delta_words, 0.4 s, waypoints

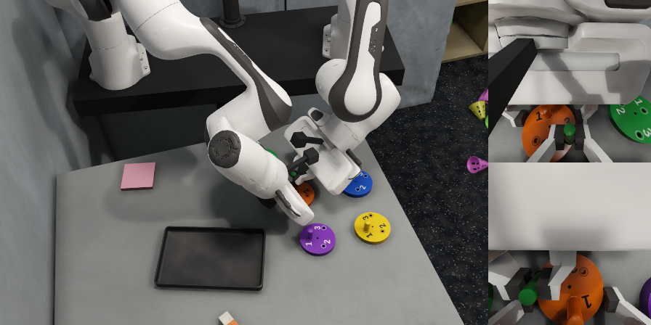R 42 939 704, 46 85 24, 47 0 -88, 73. L 52 915 741, -75 54 -39, -46 0 89, 11. Camera 956, -5 76 65, 100 7 0

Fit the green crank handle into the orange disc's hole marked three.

R near 1 tipaway 0 close 10 L right 2 down 3 near 2 tipaway 0 close 11
